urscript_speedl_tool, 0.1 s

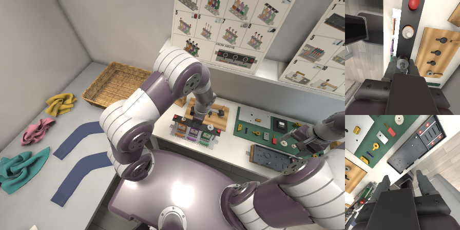R 523 604 194, -1 100 1, 59 1 -80, 74. L 131 664 344, 0 100 0, 39 0 92, 32. Base. Camera 820, 0 86 51, 100 0 0

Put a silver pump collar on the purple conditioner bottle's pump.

speedl(in_tool([0.000, 0.000, 0.000, 0.00, 0.00, 0.00]), a=5) # right
rq_move(55) # right
speedl(in_tool([0.000, 0.000, 0.000, 0.00, 0.01, 2.22]), a=5) # left
rq_move(200) # left
set_base([0.000, 0.000, 0.00])
